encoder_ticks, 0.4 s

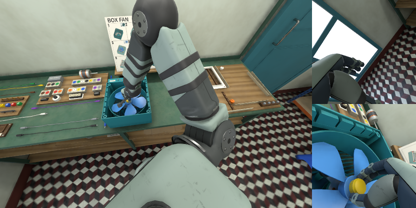R joints 137 2 10 121 13 21 8, 499 -176 100, 0 1 -100, 100 -7 0, 24, tips 12 20 104, 20 57 106, 5 57 105, -8 34 55. L joints 153 33 -103 127 -58 8 -34, 141 589 169, 0 0 -100, -63 -78 0, 81, tips 13 10 103, 18 -89 104, 3 -89 105, -11 -90 102. Torso joints 719. Base. Head -43 57. Camera 104 -45 639, 40 -37 -84, -68 -74 0
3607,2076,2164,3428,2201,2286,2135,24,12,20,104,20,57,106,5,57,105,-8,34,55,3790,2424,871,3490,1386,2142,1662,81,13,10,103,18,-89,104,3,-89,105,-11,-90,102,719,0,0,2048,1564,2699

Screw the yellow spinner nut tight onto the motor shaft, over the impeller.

3596,1999,2215,3407,2348,2223,2408,7,16,50,94,18,42,101,4,44,100,-8,34,52,3789,2423,871,3491,1387,2142,1663,81,13,10,103,18,-89,104,3,-89,105,-11,-90,102,719,0,0,2048,1564,2699
